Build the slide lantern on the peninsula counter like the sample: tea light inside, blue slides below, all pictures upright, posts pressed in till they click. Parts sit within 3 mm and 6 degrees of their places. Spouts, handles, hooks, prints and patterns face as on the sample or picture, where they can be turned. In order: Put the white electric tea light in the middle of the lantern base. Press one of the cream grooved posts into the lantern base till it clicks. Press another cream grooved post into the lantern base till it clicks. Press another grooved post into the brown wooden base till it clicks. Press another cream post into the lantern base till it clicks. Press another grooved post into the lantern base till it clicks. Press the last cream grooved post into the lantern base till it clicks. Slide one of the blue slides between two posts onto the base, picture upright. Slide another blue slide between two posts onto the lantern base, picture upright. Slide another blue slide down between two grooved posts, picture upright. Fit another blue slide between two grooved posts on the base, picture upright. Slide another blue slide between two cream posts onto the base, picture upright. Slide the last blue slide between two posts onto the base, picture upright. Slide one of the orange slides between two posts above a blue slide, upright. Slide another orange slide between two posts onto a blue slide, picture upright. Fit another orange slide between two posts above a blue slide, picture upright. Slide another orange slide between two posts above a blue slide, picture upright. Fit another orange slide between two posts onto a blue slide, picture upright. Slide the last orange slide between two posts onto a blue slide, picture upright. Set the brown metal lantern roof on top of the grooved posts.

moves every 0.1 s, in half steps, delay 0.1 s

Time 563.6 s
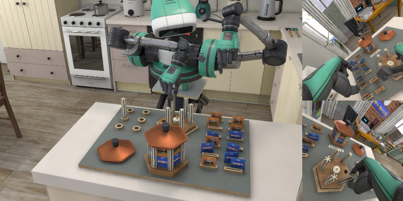C528 R518648530500600501435501424005t514531624i518557625m506545563r490543556l478541551e459599589 L566608516502600499532500595029t515484624i515423626m506457574r490460566l478461560e636613563

hold
R500490502t504522492
R500482502
R500484502
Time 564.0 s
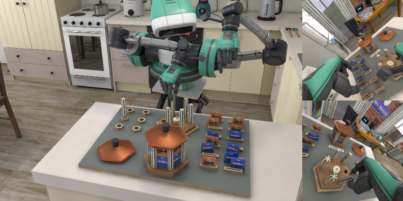C528 R518647530500600502435501424005t514531624i519557625m506545563r490543556l478541551e459598589 L566608516502600499532500595029t515484624i515423626m506457574r490460566l478461560e636613563

R500492500
Rt505522492
hold
hold
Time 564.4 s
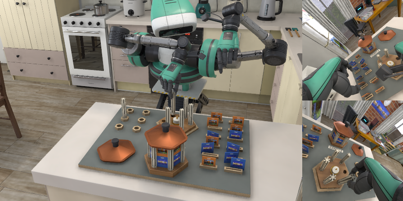C528 R518646530500600501435501424005t515531624i519557625m506545563r490543556l478541551e459598589 L566608516502600499532500595029t515484624i515423626m506457574r490460566l478461560e636613563

R500500502500506500500
R500502502500518502500
R500504500498530502500
R500504500498534502500
